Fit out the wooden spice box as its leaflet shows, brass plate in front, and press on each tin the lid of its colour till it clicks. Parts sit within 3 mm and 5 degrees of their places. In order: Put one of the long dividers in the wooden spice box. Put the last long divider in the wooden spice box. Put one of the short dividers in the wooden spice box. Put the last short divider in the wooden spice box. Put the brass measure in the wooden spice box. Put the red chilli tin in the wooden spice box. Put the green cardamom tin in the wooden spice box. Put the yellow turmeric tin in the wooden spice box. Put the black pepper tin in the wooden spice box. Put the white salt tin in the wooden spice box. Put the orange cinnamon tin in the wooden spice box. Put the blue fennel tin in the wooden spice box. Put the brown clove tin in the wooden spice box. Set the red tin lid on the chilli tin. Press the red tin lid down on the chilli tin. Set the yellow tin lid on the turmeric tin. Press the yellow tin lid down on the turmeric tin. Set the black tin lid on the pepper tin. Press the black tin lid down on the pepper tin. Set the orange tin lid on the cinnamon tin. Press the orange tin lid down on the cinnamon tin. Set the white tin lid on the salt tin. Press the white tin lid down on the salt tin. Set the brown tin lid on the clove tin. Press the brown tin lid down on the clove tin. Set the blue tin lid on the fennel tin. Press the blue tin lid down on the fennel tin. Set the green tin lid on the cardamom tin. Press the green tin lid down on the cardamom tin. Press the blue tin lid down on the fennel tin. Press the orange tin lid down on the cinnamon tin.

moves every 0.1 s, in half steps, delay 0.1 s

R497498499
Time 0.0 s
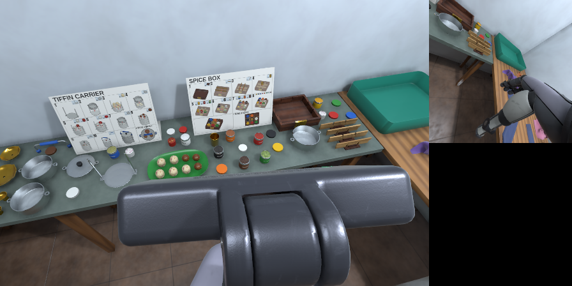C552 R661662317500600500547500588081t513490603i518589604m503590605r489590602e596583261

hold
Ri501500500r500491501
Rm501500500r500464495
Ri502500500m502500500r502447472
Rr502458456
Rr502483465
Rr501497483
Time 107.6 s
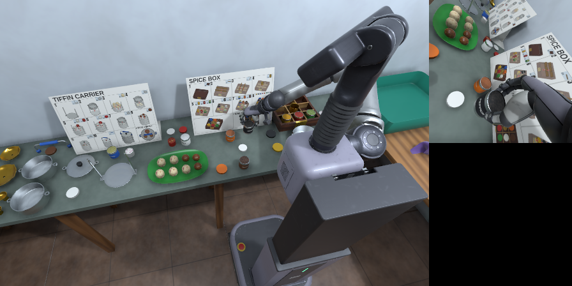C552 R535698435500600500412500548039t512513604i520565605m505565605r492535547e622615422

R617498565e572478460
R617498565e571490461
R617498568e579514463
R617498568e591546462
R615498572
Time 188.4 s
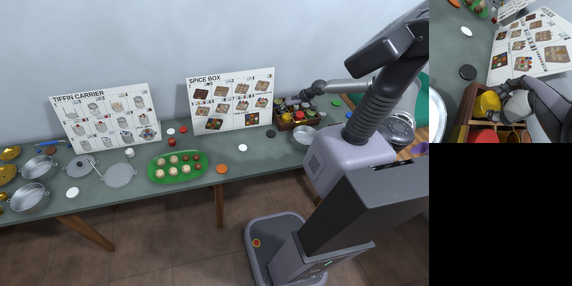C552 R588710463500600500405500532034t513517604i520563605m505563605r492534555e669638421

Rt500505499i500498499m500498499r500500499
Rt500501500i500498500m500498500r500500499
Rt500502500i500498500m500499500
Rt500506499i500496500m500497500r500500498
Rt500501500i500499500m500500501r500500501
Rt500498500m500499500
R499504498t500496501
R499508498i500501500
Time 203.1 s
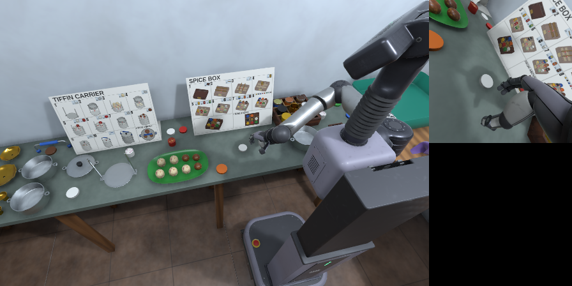C552 R545717416500600500447500585058t512504604i519575605m505574605r492534555e619651432

B486552499
B484558499
B483560499
B483558499
B485551499
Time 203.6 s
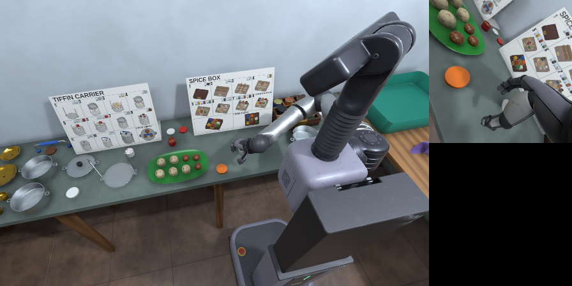C552 R522717404500600500447500585058t512504604i519575605m505574605r492534555e596651419

B489541499
B493528500
B497513500
hold
R506498501
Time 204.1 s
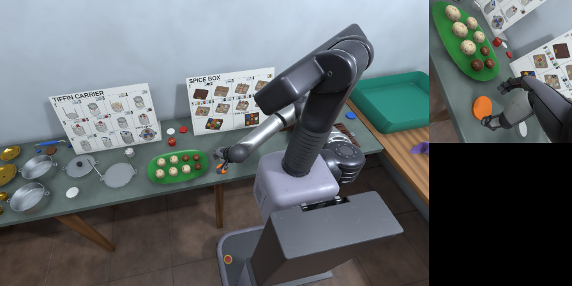C552 R502717394501600500447500585058t512504604i519575605m505574605r492534555e579651410

hold
hold
hold
hold
hold
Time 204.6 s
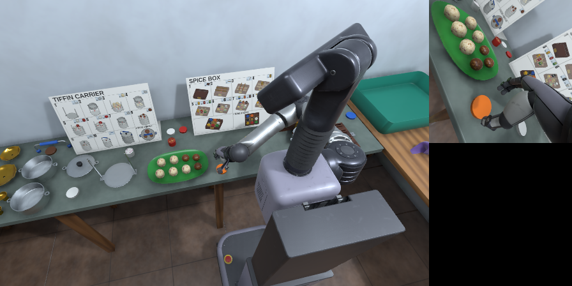C552 R503716394500600500448500585058t512504604i519575605m505574605r492534555e579651411

R500516500
R498532501
R498544501
R499544503
R500544500
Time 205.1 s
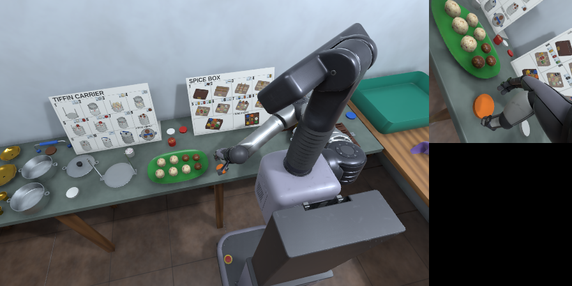C552 R503720395500600500448500585058t512504604i519575605m505574605r492534555e578653410

R500542500t500506500i500495500m500496500
R500532500m500495500
R500520500t500506500i500495500m500495500
Rt500505500i500495500m500495500
Rt500500501i500495500m500495500
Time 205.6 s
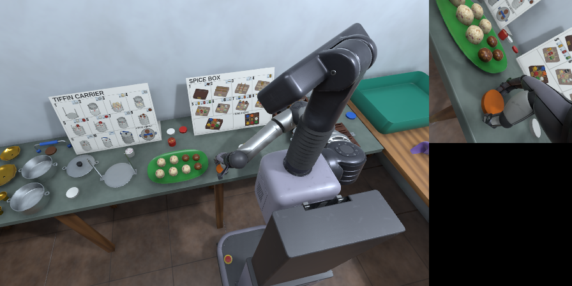C552 R503728395500600500448500585048t512509604i519570605m505570605r492534555e578657409

Rt500501500i501500500m500499500
Rt501507500i500499500m500499500r500500499
Rt501513499i500497500m500498499r500500497
Ri499496500m500496499
Ri499494500m500495499r500500498
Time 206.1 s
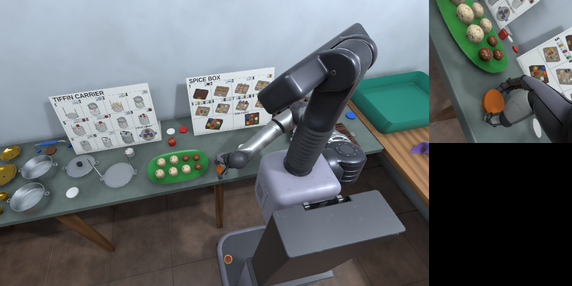C552 R503728395500600500448500585046t513510605i520569605m505569605r492534554e578657409

Rr500500498
Rr500500498
Rr500500498
R499492498
R499476498r500500498
R507458507500498500500
R520444523500494500500e541464511
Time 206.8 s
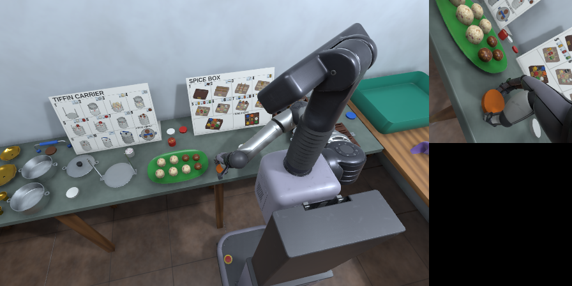C552 R503727395500600500447500585045t513511605i520569606m505568605r492534550e578657409

R541442542500486500500r500501499
R561448565500480500500
R577456581500476500500
R584460588500476500500r500501499
R584462588500474500500
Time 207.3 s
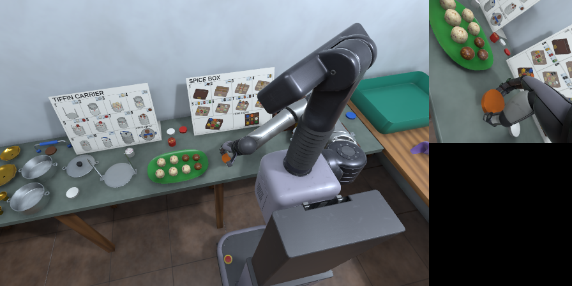C552 R512717404500600500440500580045t513511605i520569606m505568605r492535548e592646411

R583462586500474500500
R576464583500476500500
R569468576500480500500
R558474564500482500500
R548478552500486500500
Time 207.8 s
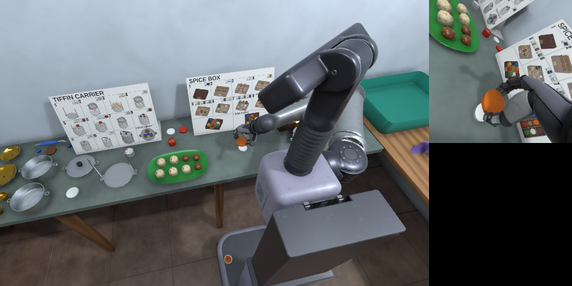C552 R529710422500600500426500568045t513511605i520569606m505568605r492536547e614634406

R532484536500490500500
R518490519
hold
hold
R498498501502500499500
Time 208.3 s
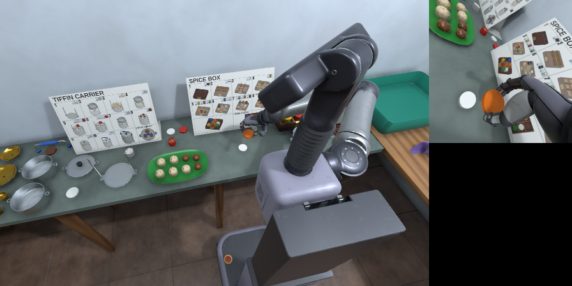C552 R535707429500600500422500563045t513511605i520569606m505568605r492536547e620630402

hold
hold
B500499500
B503492500
B507479500
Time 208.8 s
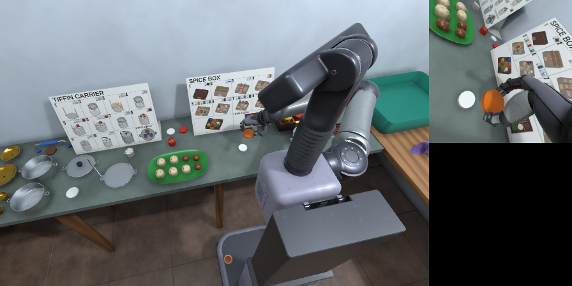C552 R536707430500600500422500563045t513511605i520569606m505568605r492536547e620630402

R502500499 B512463500
B516451500
B519444500
B519444500
B518448500
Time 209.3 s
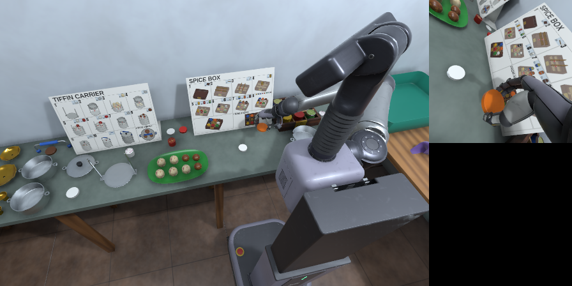C552 R556707441500600500422500563045t513511605i520569606m505568605r492536547e637630412

R496498498 B514457500
B510470500
B505486500
hold
hold
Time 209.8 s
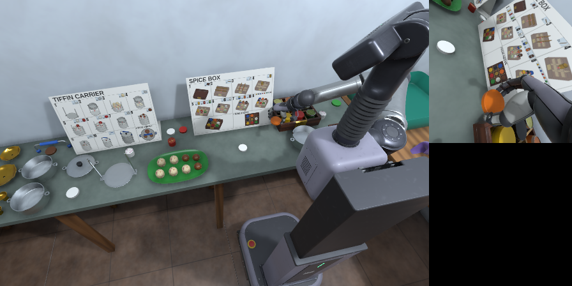C552 R571707450500600500422500563045t513511605i520569606m505568605r492536547e655630422

hold
hold
hold
hold
hold
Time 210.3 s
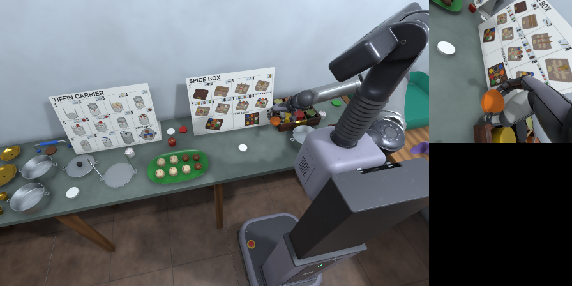C552 R570707450500600500422500563045t513511605i520569606m505568605r492536547e654630422

R510490518
R527482540
R548474564
R564474573
R582478575
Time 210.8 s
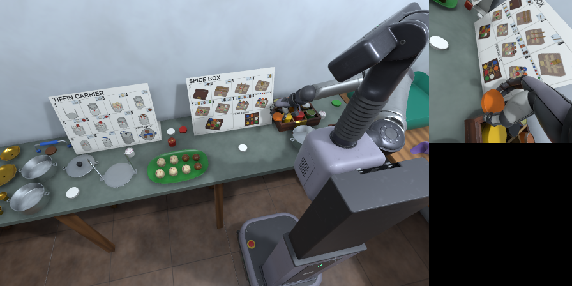C552 R575704456500600500422500562045t513511605i520569606m505568605r492536547e656627421

R593486572e542496469
R592496578e534516479
R580504588e519526492
R560512599e497534509
R542516604e476542526
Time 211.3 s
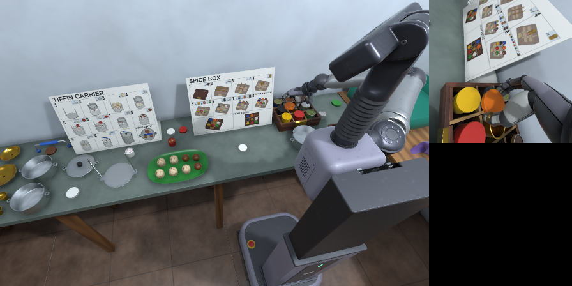C552 R591702471500600500422500563045t513511605i520569606m505568605r492536547e663627416

R527516600
R518516590
R512514574
R508510558
R505504535
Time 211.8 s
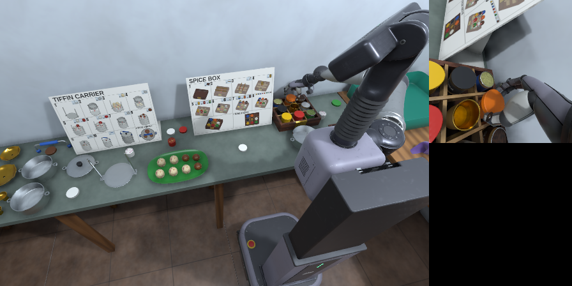C552 R598706491500600500422500563045t513511605i520569606m505568605r492536547e657635421

hold
Rt499510499i500494499m500496500r500501500
R499498498
hold
hold
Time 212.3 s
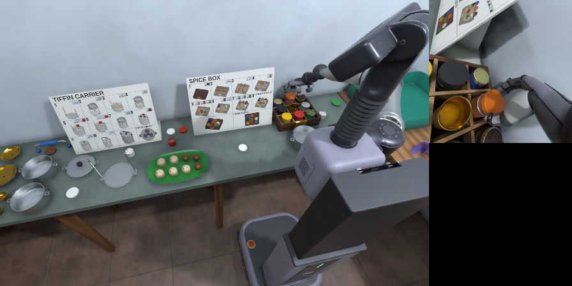C552 R599707496500600500422500563045t511511605i520569605m505569606r492536547e654637423

hold
Rt502510499m500495499
R499496498
hold
hold
hold
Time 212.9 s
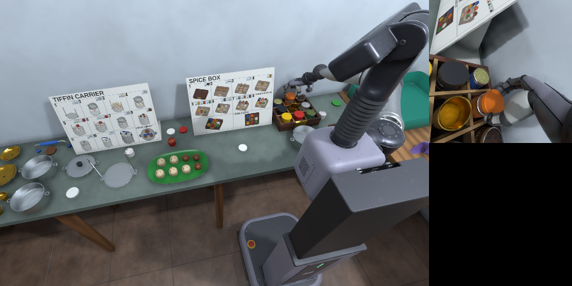C552 R599706496500600501422500563045t512511605i520568605m505568605r492536547e654637423

R496516498
R496532498502500499500
R495538496
R498530497
R498516497
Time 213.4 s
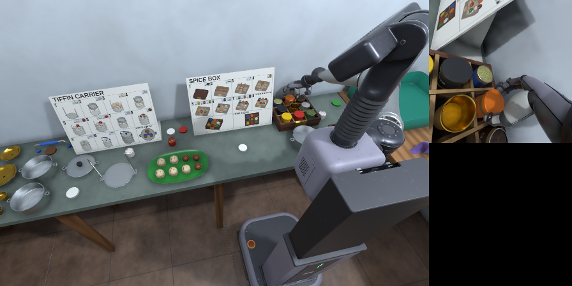C552 R599710496500600501422500563045t512511605i520568605m505568605r492536547e653639424

hold
R499502498
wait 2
R499498498t501508499i499496500m500497500
R499496498t500503500i500499500m500499500
Rt500499500i500501500m500501500
R499494498t500498500i500502500m500502500
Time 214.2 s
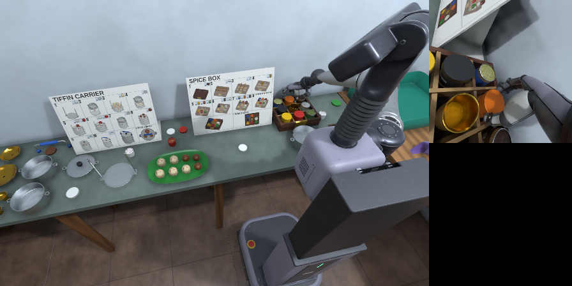C552 R598713496500600501422500563046t512510605i520569605m505569606r492536547e653640424

R499486498t500497500i500503500m500503500
R501478497498500501500t501500500i500495500m500495500r500497508
R501478497i500489500m500489500
Rt501505500i500498500m500498499
Rt500503500i500498500m500500499
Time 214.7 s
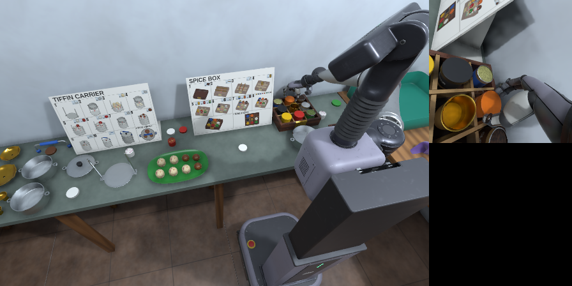C552 R599710496500600501422500563045t513508605i520566605m505566606r492534553e653639424

Rt500510500i500496500m500502500
Rt500502500i500497500m500496500
Rt500502500i500497500m500497500
Rt500504500i500498500m500495500
Rm500499500
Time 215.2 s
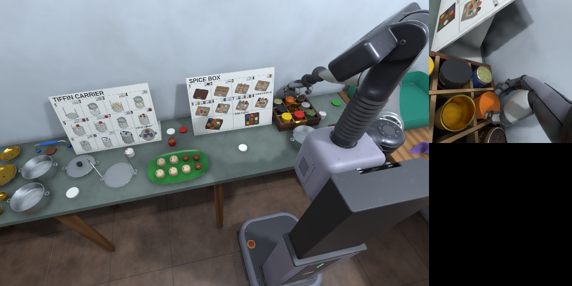C552 R599709496500600500422500563035t513515605i520561605m505563605r492533555e653638424

Rt500503500m500498500
Rt500503500i500498500m500498500
R498504497t500501500i500499500
R498508497i500501500m500499500
R499512498i500501500
R499514498
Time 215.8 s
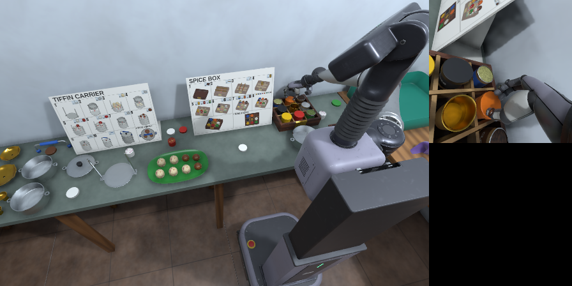C552 R599710496500600500422500563027t513519605i520559605m505559605r492533555e653639424

R499518498
R499522498t499500500
hold
hold
Rm500501501
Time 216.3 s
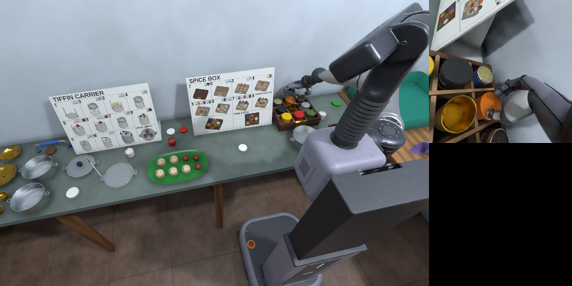C552 R598711496499600501422499563028t513518605i520559605m505559605r492533555e653639424

hold
Ri500502501
Rm500502501
R502524499t499501499
R503532498496498498500i500503500m501502501
R504534499495498496500t499502500
hold
